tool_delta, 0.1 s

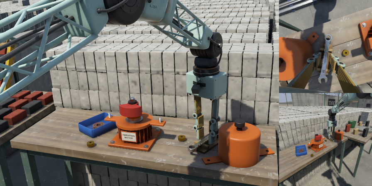R 209 557 1031, 0 100 0, -69 0 73, 40. Camera 1402, -2 34 94, 100 7 0

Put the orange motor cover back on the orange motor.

R501496454500500501503
